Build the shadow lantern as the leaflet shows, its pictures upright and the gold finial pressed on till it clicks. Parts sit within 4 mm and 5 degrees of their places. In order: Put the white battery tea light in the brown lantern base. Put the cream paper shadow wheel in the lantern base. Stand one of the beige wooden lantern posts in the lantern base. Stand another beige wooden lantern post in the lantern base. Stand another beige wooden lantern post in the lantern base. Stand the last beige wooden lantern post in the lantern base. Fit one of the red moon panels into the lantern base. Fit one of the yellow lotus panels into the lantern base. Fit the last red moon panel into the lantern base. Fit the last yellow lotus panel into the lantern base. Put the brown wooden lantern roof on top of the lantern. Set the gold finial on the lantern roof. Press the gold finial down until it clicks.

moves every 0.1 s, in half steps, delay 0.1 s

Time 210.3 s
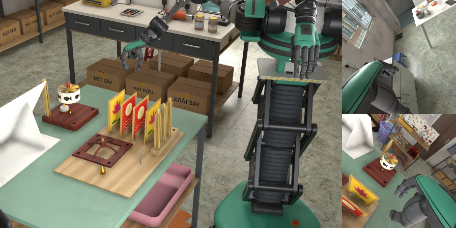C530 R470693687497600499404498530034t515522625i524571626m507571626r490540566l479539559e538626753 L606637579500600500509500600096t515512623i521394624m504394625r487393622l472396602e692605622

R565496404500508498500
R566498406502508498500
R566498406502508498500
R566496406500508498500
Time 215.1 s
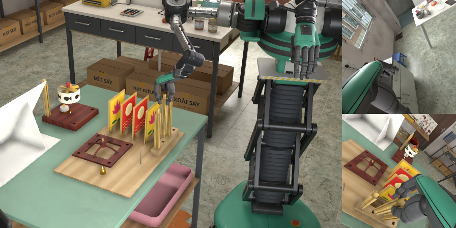C530 R503704637500600500409500542013t515531625i524560626m507559626r490541557l478541551e513635708 L606637579500600500509500600096t515512623i521394624m504394625r487393622l472396602e692605622

R500414502e500500514
R498400502
R495402505
R489418510502500500500
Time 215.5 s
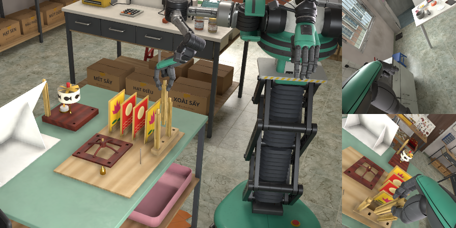C530 R503686637500600499409500542013t515531625i524560626m507559626r490542556l478542551e513635711 L606637579500600500509500600096t515512623i521394624m504394625r487393622l472396602e692605622

R484426513e504476513
R469424523e508460523
R452422538e512458539
R432438554e520460558
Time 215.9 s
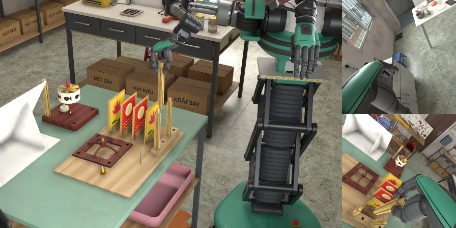C530 R498670641500600500409500542013t515531625i524560626m507559626r490542556l478542551e514630714 L606637579500600500509500600096t515512623i521394624m504394625r487393622l472396602e692604622

R419454564498498500500e529448568
R412478569e538436569
R410490569500498502500e538444559
R408498570
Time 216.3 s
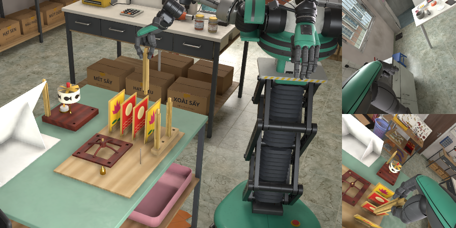C530 R482663654501600500409501542013t515531625i524560626m507559626r490542556l478542551e520620726 L606637579500600500509500600096t515512623i521394624m504394625r487393622l472396602e692605622

R408502570
R408504570
R408506572
R408506572498498502500
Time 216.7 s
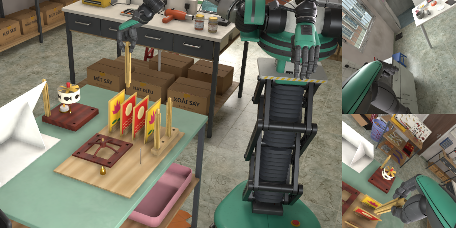C530 R463663668500600500409500541013t515531625i524560626m507559626r490542556l478542551e525615734 L606637579500600500509500600096t515512623i521394624m504394625r487393622l472396602e692605622

R408506572
R408506572
R410508569
R412516567
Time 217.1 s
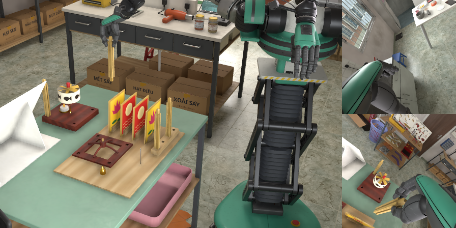C530 R445664683500600499408500540013t515531625i524560626m507559626r490542556l478542551e527616737 L606637579500600500509500600096t515512623i521394624m504394625r487393622l472396602e692605622

R415526565
R423542559500498502500
R431558552
R449576537
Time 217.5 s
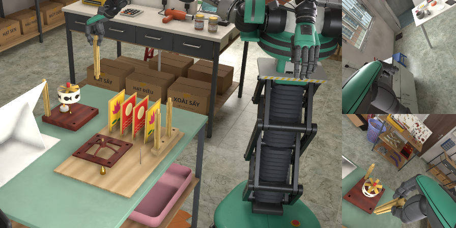C530 R428670696500600499408500539013t515531625i524560626m507559626r490542556l478542551e524619734 L606637579500600500509500600096t515512623i521394624m504394625r487393622l472396602e692605622

R465588524
R482596511
R492598503
R500598498
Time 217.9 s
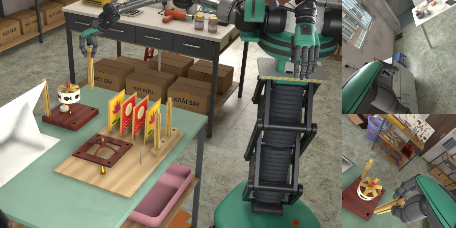C530 R422687701500600499408500539013t515531625i524560626m507559626r490542556l478542551e521624731 L606637579500600500509500600096t515512623i521394624m504394625r487393622l472396602e692605622

R502594498
R502580498
R502560500
R502534500
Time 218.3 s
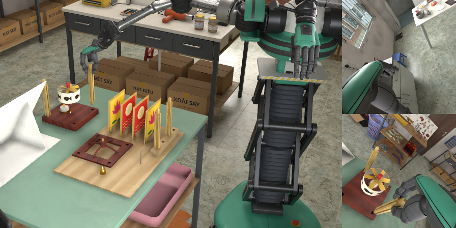C530 R422705701499600499408500539013t515531625i524560626m507559626r490542556l478542551e519628727 L606637579500600500509500600096t515512623i521394624m504394625r487393622l472396602e692605622

hold
hold
hold
hold
R498506498500500498500
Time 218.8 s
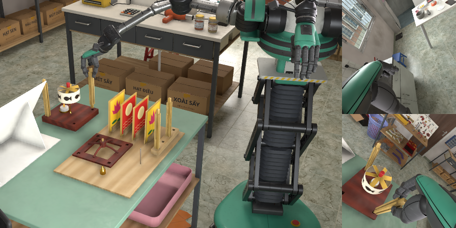C530 R422708701499600499408499539013t515531625i524560626m507559626r490542556l478542551e518629726 L606637579500600500509500600096t515512623i521394624m504394625r487393622l472396602e692605622

R496512499502498498500
R498514498
R500514500
hold
